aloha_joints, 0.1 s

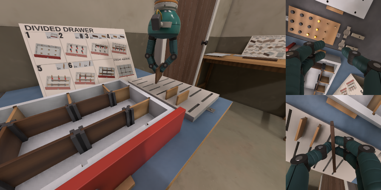R joints 104 77 -94 111 102 -74 14, 442 -261 108, 1 1 -100, 78 62 2, 0, tips 0 -9 145, 12 8 147, -12 8 146. L joints 107 97 -81 110 -69 94 61, 392 366 235, 0 -1 -100, 91 41 0, 31, tips 0 25 145, 12 -23 147, -12 -23 147. Torso joints 474. Base. Head -30 30. Camera 186 -46 190, 75 -44 -50, -50 -86 0
[1.869, 1.690, -1.408, 1.925, -1.204, 1.648, 1.068, 0.24, 0.000, 0.025, 0.145, 0.012, -0.023, 0.147, -0.012, -0.023, 0.147, 1.821, 1.342, -1.648, 1.929, 1.774, -1.293, 0.243, 0.00, 0.000, -0.009, 0.145, 0.012, 0.008, 0.147, -0.012, 0.008, 0.146, 0.474, 0.000, 0.000, 0.000, -0.528, 0.523]

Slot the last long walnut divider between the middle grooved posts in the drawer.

[1.871, 1.692, -1.406, 1.927, -1.203, 1.649, 1.068, 0.25, 0.000, 0.025, 0.145, 0.012, -0.024, 0.147, -0.012, -0.024, 0.147, 1.854, 1.251, -1.631, 1.970, 1.774, -1.286, 0.222, 0.00, 0.000, 0.012, 0.133, 0.012, -0.010, 0.138, -0.012, -0.009, 0.138, 0.473, 0.000, 0.000, 0.000, -0.526, 0.524]
